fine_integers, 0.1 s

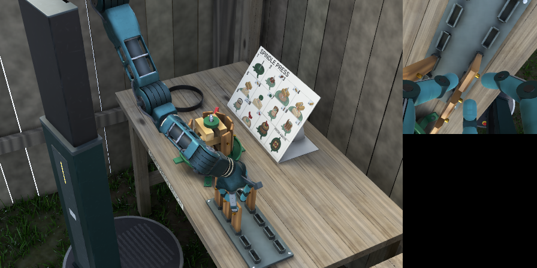R 161 -508 157, 17 -4 -98, -95 24 -18, 34, tips 0 -25 153, 22 13 153, -22 13 153. Base. Camera -620 -1279 1302, 50 60 -63, 77 -64 1
16106,-50843,15685,-18604,23836,-2081,3401,0,-2547,15258,2183,1260,15287,-2185,1262,15287,0,0,0

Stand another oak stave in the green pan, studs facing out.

16324,-50909,13871,-18611,23826,-2083,3356,0,-2489,15255,2252,1316,15297,-2196,1225,15283,-18,0,-2
